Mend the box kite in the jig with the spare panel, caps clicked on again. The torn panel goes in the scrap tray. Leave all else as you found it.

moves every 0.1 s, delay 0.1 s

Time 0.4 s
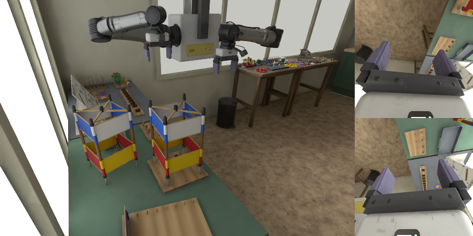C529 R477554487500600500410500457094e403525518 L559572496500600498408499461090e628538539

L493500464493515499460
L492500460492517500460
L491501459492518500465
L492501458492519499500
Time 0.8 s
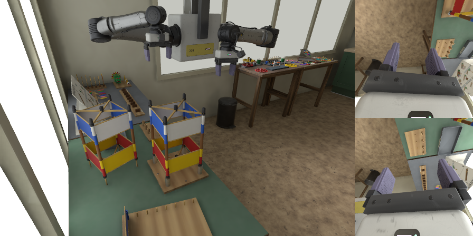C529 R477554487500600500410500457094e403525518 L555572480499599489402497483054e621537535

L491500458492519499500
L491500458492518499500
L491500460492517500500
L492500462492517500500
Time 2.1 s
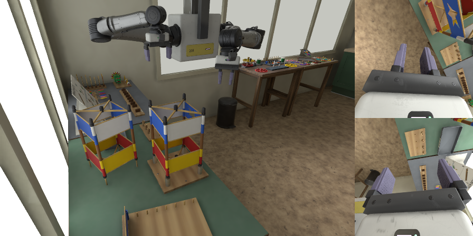C529 R477554487500600500410500457094e403525518 L549573450492596472404500529032e600537529

L508500504e512498502 B500490500
Re499497501 L508500504e512500503 B500488500
L509501505 B500488500
L509500505 B500490500
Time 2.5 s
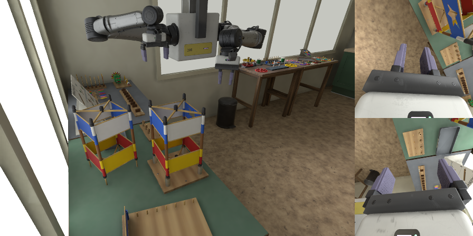C529 R473554485500600500410500457094e400524516 L549573450492596472404500528032e601537529

L506499503 B500494500
L503500500
L502500500
L502500501 B500500499
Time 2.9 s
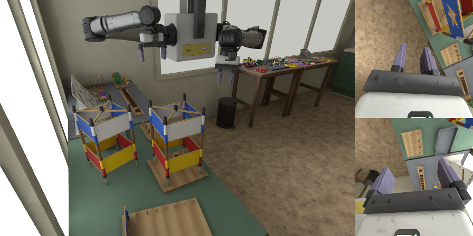C529 R471554484500600500410500457094e397524515 L549573450492596472404500528032e601537528

hold
L501500500 B500500498
L503500500 B500500497
L504500501500499500500 B500500496
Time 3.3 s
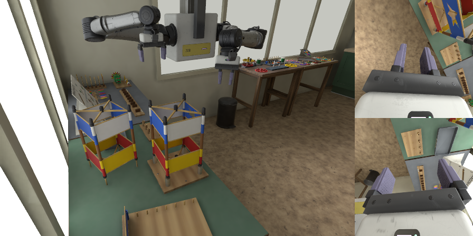C529 R471554484500600500410500457094e397524516 L549573450491596472404500529032e602537528

L504500501 B500500496
L504500501500499500500 B500500496
L506500501500499500500 B500500495
L507500501500499500500 B500500494
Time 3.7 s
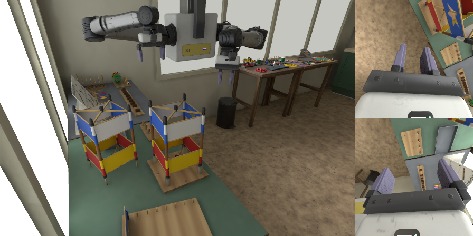C529 R469554485500600500409500458094e396524517 L549573450492596472404500529032e602537528

L507500501500498500500 B500500494
L506500501 B500500493
L507500502500499500500 B500500493
L509500502500499500500 B500500492
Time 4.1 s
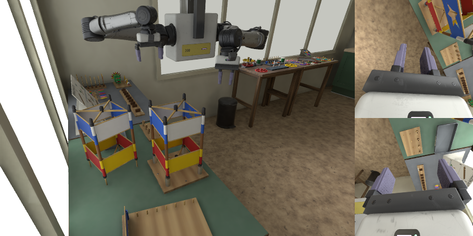C529 R467554486500600500408500460094e394524519 L549573450492596472404500529032e603537527

L510500502500498500500 B500500491
L510500502500498500500 B500500491
L510500502500498500500 B500500490
L511500502500498500500 B500500490
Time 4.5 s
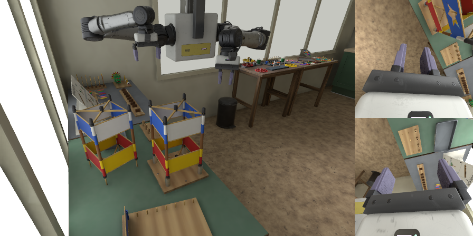C529 R464554488500600500407500463094e392524523 L549573450492596472404500529032e605538526

L511500502500498500500 B500500489
L512500502500498500500 B500500488
L512500503500497500500 B500500488
L513500503500497500500 B500500488
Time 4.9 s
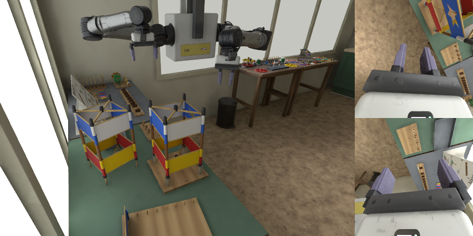C529 R460554490500600500406500466094e390524527 L549573450491596472404500529032e607538524

Re501500500 L515500503500498500500e512497504 B500500487
L515500502501498500500 B500500486
L515500503501497500500 B500500486
L514500503500497500500 B500500485
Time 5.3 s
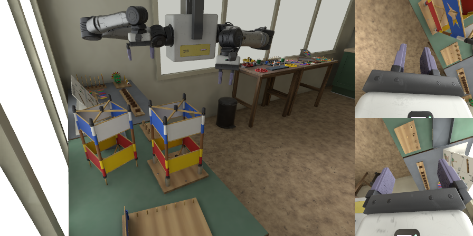C529 R456554492500600500405500469094e387524532 L549573450491596472404500529032e609537522

L516501503500497500500 B500500485
L517500503500497500500 B500500484
L518500503500496500500 B500500484
L517500504500497500500 B500500483
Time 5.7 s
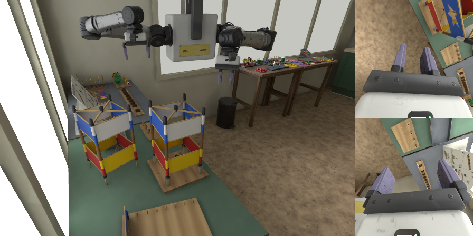C529 R450554495500600500403500474094e384524539 L549573450491596472404500529032e611538520

L518500504500497500500 B500500483
L518500504500496500500 B500500482
L519500503500496500500 B500500482
L519500504500497500500e516498506 B500500481
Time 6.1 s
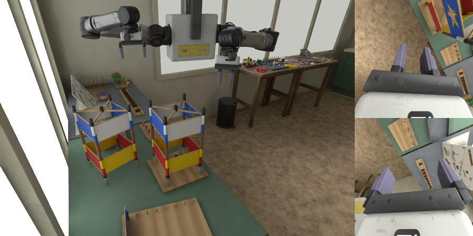C529 R445554499500600500402500479094e381524546 L549573450491596472404500529032e613538518

Re500502499 L520500504500496500500e516497507 B500500481
L521500504500496500500 B500500480
L521500504500496500500 B500500480
L520499504500496500500 B500500480
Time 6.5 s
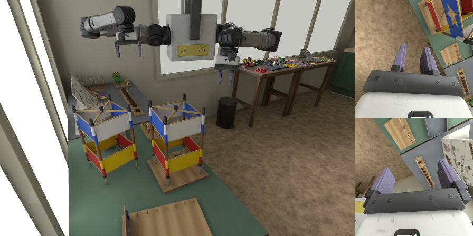C529 R440554503500600500401500484094e378525554 L548573450491596472404500529032e615538515

L521500504500496500500 B500500480
L522501505500496500500 B500500479
L523500505500496500500 B500500479
L523500505500496500500 B500500478
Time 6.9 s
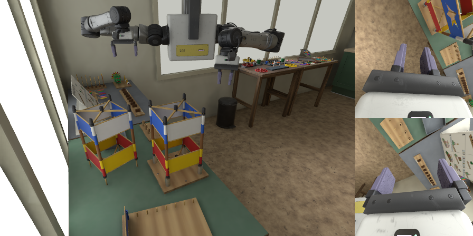C529 R433554509500600500400500491094e375525563 L548573450491596472404500529032e617539512

L523500504500496500500 B500500478
L523500504501495500500 B500500478
L524500505501495500500e518497508 B500500477
L524500505500496500500 B500500477
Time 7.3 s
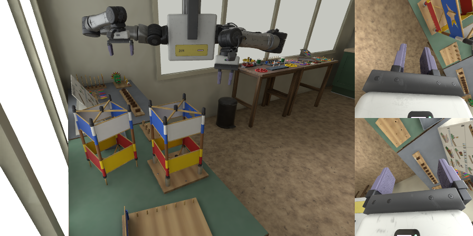C529 R427554515500600500400500497094e373525572 L548573450491596472404500529032e619539509

L524500505500496500500 B500500477
L524500505500495500500 B500500477
L524500505500495500500 B500500476
L525500505500495500500 B500500476
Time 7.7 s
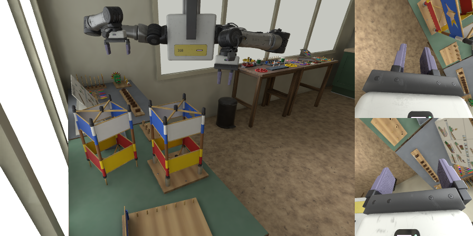C529 R422554521500600500400500504094e371525583 L548573450491596472404500529032e621539506

L526500505500495500500 B500500476
L526500505500496500500 B500500475
L526501505500495500500 B500500475
L525501505500495500500e520497511 B500500475
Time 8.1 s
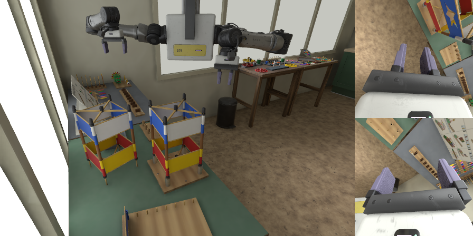C529 R415554530500600500401500512094e370525594 L548573450491596472405499530032e622539503

L526500505500495499500 B500500475
L526499505500495499500 B500500475
L527500505500495500500 B500500475
L527500506500495500500 B500500474
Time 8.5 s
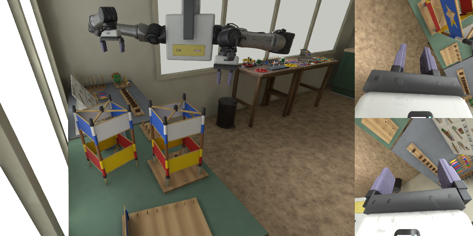C529 R410554538500600500402500519094e369525605 L547573450492596472404500529032e623539501

L527500506501495500500 B500500474
L526500505501495500500 B500500474
L526500505500495500500 B500500475
L527500505500495500500 B500500475
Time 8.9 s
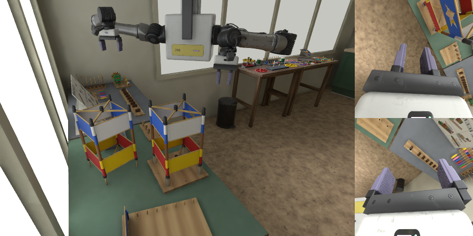C529 R405554547500600500404500527094e370525617 L547573450491596472405500530032e624539498

L528500505500495500500 B500500474
L527500505500495500500 B500500474
L527500506500495500500 B500500474
L527500506500495500500 B500500474
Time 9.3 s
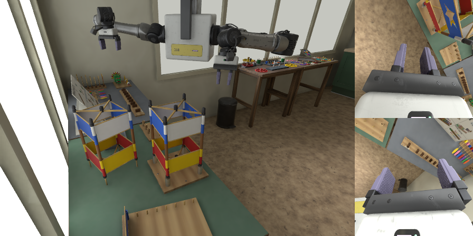C529 R401554556500600500406500534094e372525629 L547573450491596472405500530032e625540496

L527500505500495500500e521496515 B500500474
L527500505500495500500 B500500474
L527500505500495500500 B500500474
L527501505500495500500 B500500474
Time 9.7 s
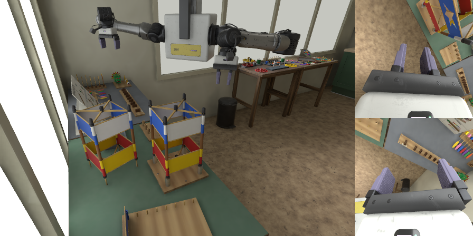C529 R398554564500600500409500540094e374525640 L547572450491596472405500530032e626539494

L527500505500495500500 B500500474
L527500505500494500500 B500500474
L527500505500495499500 B500500474
L526500505500495499500 B500500475
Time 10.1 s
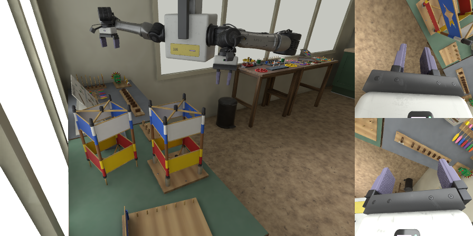C529 R395554575500600500412500548094e377525652 L546573450491596472405500530032e626539492

L526500505500495500500 B500500475
L527500505500495500500 B500500475
L527500505501495500500 B500500474
L526500506501495500500 B500500475
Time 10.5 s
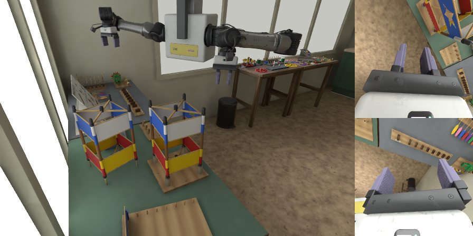C529 R394554584500600500416500554094e381525663 L546573450491596472405500530032e627538492

L526500505500495500500 B500500475
L525500505500495500500 B500500476
L525500505500495500500 B500500475
L525500505500495500500 B500500476
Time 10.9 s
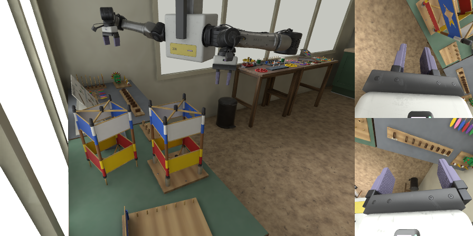C529 R393554595500600500421500561094e386525673 L546573450491596472405500530032e626538491

L525500505500496500500 B500500476
L525500504500496500500 B500500476
L525500504500495500500 B500500476
L524500504500495500500 B500500477
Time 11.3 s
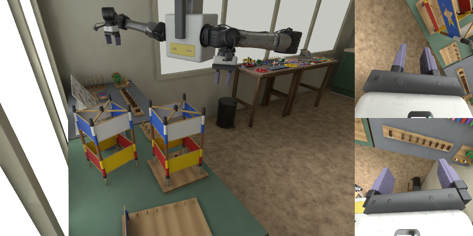C529 R392554604500600500425500567094e392525683 L546573450491596472405500531032e626537491

L524500505500495500500 B500500478
L523500504500496500500e516501517 B500500478
L523500504500496499500 B500500478
L523500504500496499500 B500500478
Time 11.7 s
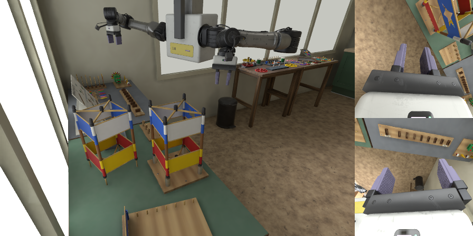C529 R393554612500600500429500571094e397525691 L546573450491596472405499531032e626536492

L523500504500496500500 B500500478
L522500504500496500500 B500500478
L521500504500496500500 B500500479
L521500504500496500500 B500500480
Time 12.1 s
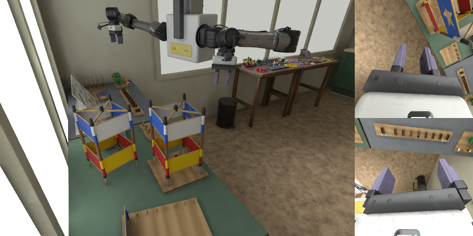C529 R394554621500600500435500576094e404525699 L545573450491596472405500531032e625536493

L522500504500496500500 B500500480
L521500504500496500500 B500500480
L520500504500496500500e511503516 B500500481
L519500503500496500500 B500500481
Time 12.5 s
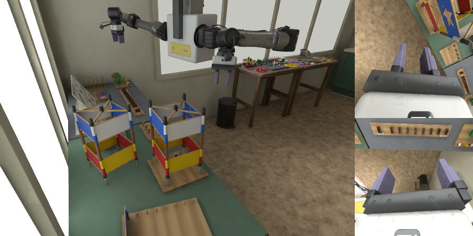C529 R395554628500600500439500579094e410525706 L545573450491596472405500531032e625535494

L519500503500496500500 B500500482
L519500504500496500500 B500500482
L518500503500497500500 B500500482
L518500503500497500500 B500500483
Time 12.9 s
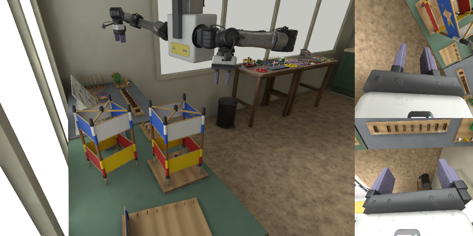C529 R397554636500600500444500583094e415525712 L545573450491596472405500531032e624536496

L517500503500497500500 B500500484
L517500503500497500500 B500500484
L516500503500497500500 B500500484
L516500503500497500500e508502514 B500500484
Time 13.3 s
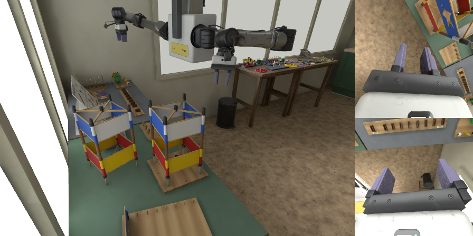C529 R398554642500600500448500585094e421525718 L545573449490596472405500532032e623535497

L515500502500497500500e509503514 B500500485
L515500502500497500500e506502512 B500500486
L515500503500497500500 B500500487
L514500503500497500500 B500500487
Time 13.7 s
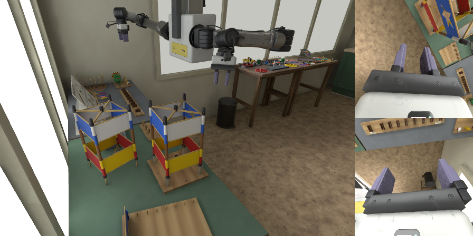C529 R400554647500600500452500588094e426525722 L545573449490596472405500532032e622536499

L513500502 B500500487
L512500501500498500500 B500500488
L512500502500497500500 B500500489
L511500502 B500500490
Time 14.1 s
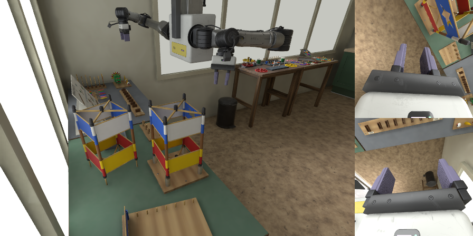C529 R402554652500600500455500589094e431525726 L544573449490596472405500532032e621536500

L510500502500498500500 B500500490
L510500501500498500500 B500500490
L510500502500498500500e503502508 B500500491
L509500502e504504508 B500500491
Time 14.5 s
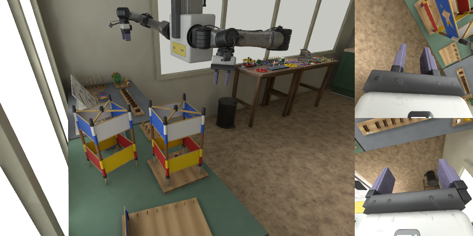C529 R403554655500600500458500591094e435525728 L544573449490596472405500532032e620535502

L508500501500499500500 B500500492
L507500501500498500500 B500500493
L507500501 B500500493
L507500501500499500500 B500500494
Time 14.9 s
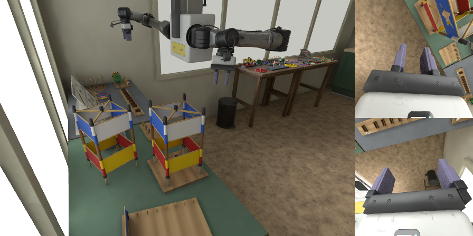C529 R405554658500600500460500592094e438524730 L544573449490596472405500532032e620536502

L506500501500499500500 B500500495
L505500501 B500500495
L504500501500499500500 B500500495
L504500501 B500500496
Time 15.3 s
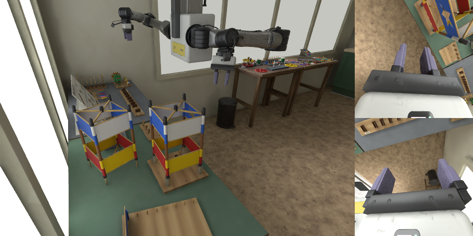C529 R405554660500600500461500592094e440524732 L544573449490596472405500532032e619536503

L503500500 B500500497
L502500500
L501500500500499500500 B500500498
L501500500
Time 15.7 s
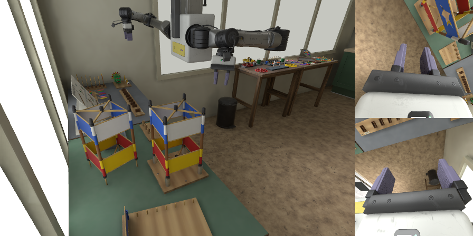C529 R406554661500600500462500593094e441524733 L544573449490596472405500532032e619536504

L501500500
hold
hold
hold
L497500494500502500500
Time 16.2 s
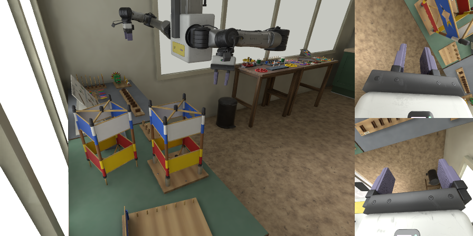C529 R406554661500600500462500593094e441524733 L544573449490596472405500532032e619536504

L493501485500506500500
L486501472500510500500
L480501461499514501500
L477502454499517501500e478504465
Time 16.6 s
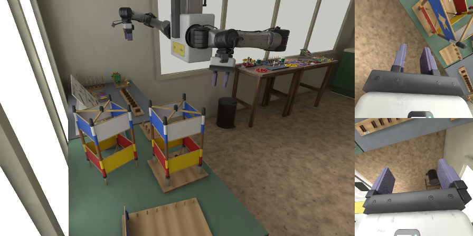C529 R406554661500600500462500593094e441524733 L542573445489596473407500537032e616536498

L476502451499518501500e474506463
L475502450499517501500e471503464
L475502450499516500500e468501464
L475504450499516500500e467502466
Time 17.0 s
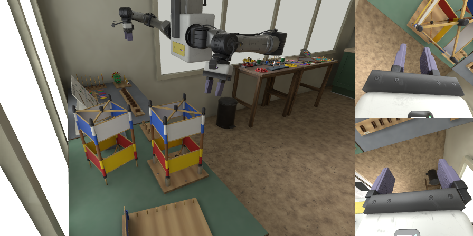C529 R406554661500600500462500593094e442524733 L532574425481595476419498559032e605537483

L475505451498516501500e464502468
L475508451498517501500
L476510451499518501500
L477512453499518500500
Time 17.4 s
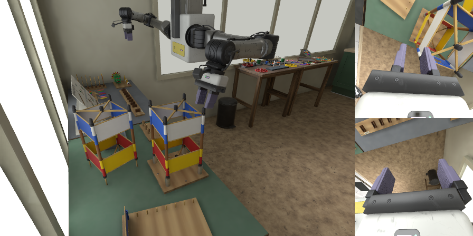C529 R406554661500600500462500593094e441524733 L520576402474595481438499578032e589538469

L479513457498518500500
L481515463498518501500
L485516468499517501500
L489513477499513500500
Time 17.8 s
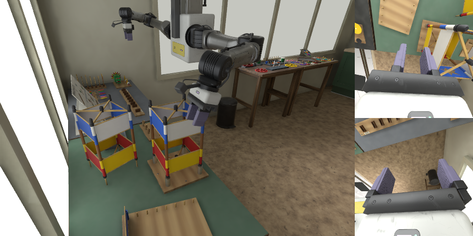C529 R406554661500600500462500593094e441524733 L510582384469594488461499592032e570538458

L493509486499508500500
hold
L500501499499501500500
hold
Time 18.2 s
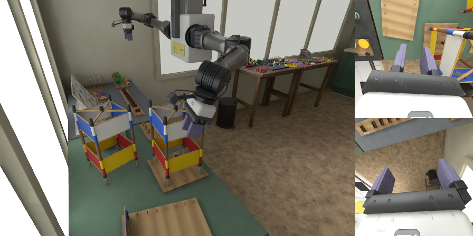C529 R406554661500600500462500593094e441524733 L507586377467594491474500597032e558539454

hold
L500500499
R500502500 L500502499
R500506500e500506500 L500506500e500505500
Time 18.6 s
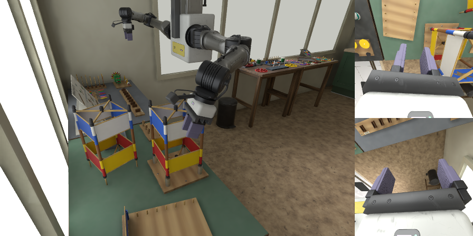C529 R406554661500600500462500593094e441524733 L507586377467594491474501597032e559539454

R500511500e500511500 L500511501e500511500
R500515500e500516500 L501515500e500516500
R500518500e500519500 L501518500e500519500
R500522500e500521500 L500522500e500521500
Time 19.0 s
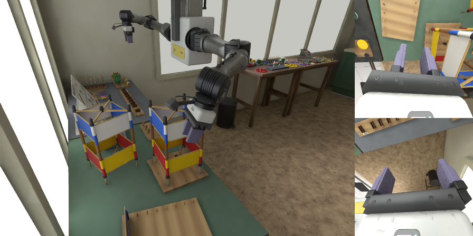C529 R406559661500600500462500593094e441529733 L507591377467594491474500597032e559543454

R500525500e501523501 L500526500e499522500
R500526500e500523501 L500526500e499522500
R500523500e500522500 L500523500e500521500
R500520500e500520500 L500521500e500520500
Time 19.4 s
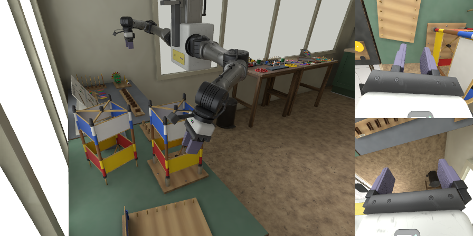C529 R406570661500600500462500593094e442538733 L507602377467594491474500597032e558552454

R500518500e500519500 L500518500e500519500
R500518500e500519500 L500518500e500519500
R500520500e500520500 L500519500e500520500
R500520500e500520500 L500520500e500520500
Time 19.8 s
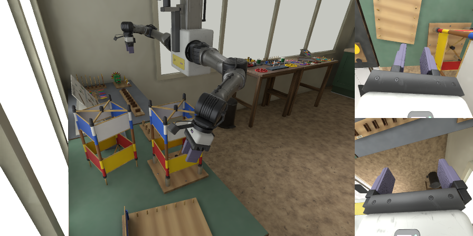C529 R406577661500600500462500593094e442547733 L507609377467594491474501597032e558560454

R500520500e500520500 L500520500e500520500
R500519500e500519500 L500519500e500520500
R500520500e500520500 L500520500e500520500
R500520500e500520500 L500521500e500520500
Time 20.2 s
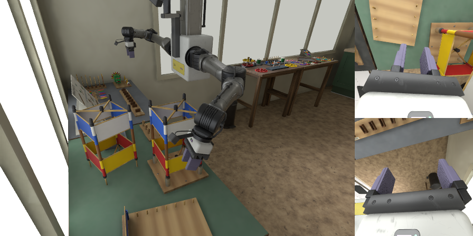C529 R406586661500600500462500593094e442555733 L507618377467594491474501597032e558569454

R500520500e500520500 L500520500e500520500
R500519500e500520500 L500519500e500520500
R500519500e500520500 L500518500e500520500
R500521500e500520500 L500520500e500520500
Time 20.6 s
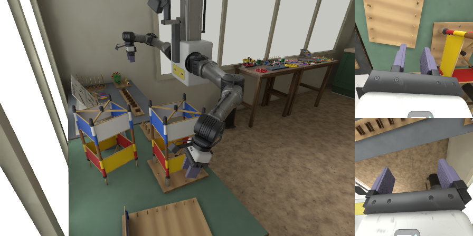C529 R406595661500600500462500593094e442564733 L507628377467594491474501597032e558578454

R500520500e500520500 L500520500e500520500
R500520500e500520500 L500521500e500520500
R500519500e500519500 L500519500e500519500
R500519500e500519500 L500519500e500519500
